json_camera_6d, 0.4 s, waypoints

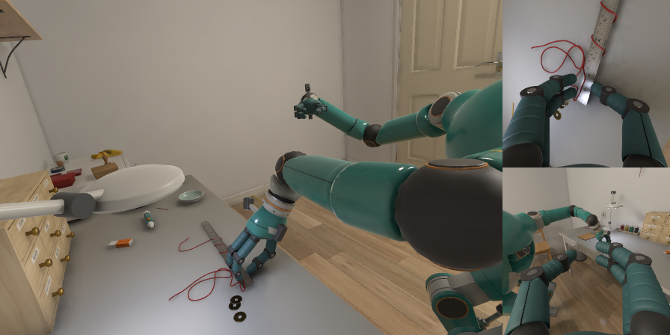R 201 -188 946, -18 37 -91, -97 6 21, 27, tips 0 -23 145, 12 22 147, -12 22 147. L -11 212 580, -40 88 24, 74 16 66, 20, tips 0 15 143, 12 -22 146, -12 -22 147. Camera 395, -13 -94 -30
{"right": {"position": [0.201, -0.188, 0.946], "rotation": [-0.137, -0.926, -0.351, -0.975, 0.063, 0.214], "gripper": 0.027, "thumb": [0.000, -0.023, 0.145], "index": [0.012, 0.022, 0.147], "middle": [-0.012, 0.022, 0.147]}, "left": {"position": [-0.011, 0.212, 0.580], "rotation": [-0.544, -0.442, 0.713, 0.736, 0.156, 0.659], "gripper": 0.020, "thumb": [0.000, 0.015, 0.143], "index": [0.012, -0.022, 0.146], "middle": [-0.012, -0.022, 0.147]}}

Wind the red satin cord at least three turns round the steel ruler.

{"right": {"position": [0.201, -0.188, 0.946], "rotation": [-0.137, -0.926, -0.351, -0.975, 0.063, 0.214], "gripper": 0.027, "thumb": [0.000, -0.023, 0.146], "index": [0.012, 0.022, 0.147], "middle": [-0.012, 0.022, 0.147]}, "left": {"position": [-0.009, 0.211, 0.581], "rotation": [-0.544, -0.439, 0.715, 0.738, 0.154, 0.657], "gripper": 0.038, "thumb": [0.000, 0.034, 0.147], "index": [0.012, -0.022, 0.146], "middle": [-0.012, -0.022, 0.147]}}
